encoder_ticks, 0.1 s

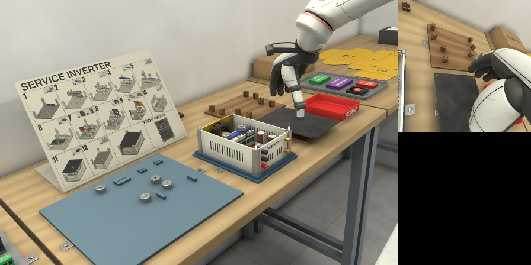R joints 17 -4 122 -42 35 38, 553 -201 99, 1 -4 -100, 76 -65 4, 136, tips 21 -27 168, 30 160 169, 5 162 171, -18 162 165, -40 159 138. Torso joints 425. Base. Camera 58 753 512, 60 -68 -42, -77 -64 -7
2247,2000,3437,1575,2444,2479,136,21,-27,168,30,160,169,5,162,171,-18,162,165,-40,159,138,425,0,0,2048

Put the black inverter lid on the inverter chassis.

2211,2040,3403,1418,2584,2699,136,22,-28,168,30,161,169,5,161,171,-18,162,165,-40,160,137,425,0,0,2048
